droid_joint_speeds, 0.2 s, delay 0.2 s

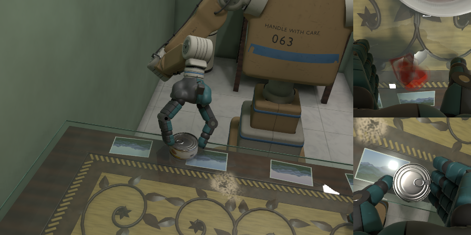R joints 9 38 136 -148 99 -78, 487 -312 47, 55 1 -83, 25 -96 15, 76, tips 0 -52 180, 43 51 183, 14 51 183, -14 51 183, -43 51 183. L joints 57 17 65 19 -116 100, 665 242 30, 0 0 -100, 0 -100 0, 156, tips 0 97 180, 43 -93 183, 14 -93 183, -14 -93 183, -43 -93 183. Torso joints 376. Camera 1329 -220 724, -81 -12 -58, -18 98 5

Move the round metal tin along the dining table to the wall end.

[0.24, 0.65, 0.02, 0.61, -0.06, 0.47, 0.61, 0.000, 0.000, 0.000, 0.000, 0.000, 0.000, 0.000, 0.000, 0.000, 0.000, 0.000, 0.000, 0.000, 0.000, 0.000, 0.00, 0.00, 0.00, 0.00, 0.00, 0.00, 0.00, 0.000, 0.000, 0.000, 0.000, 0.000, 0.000, 0.000, 0.000, 0.000, 0.000, 0.000, 0.000, 0.000, 0.000, 0.000, 0.000]
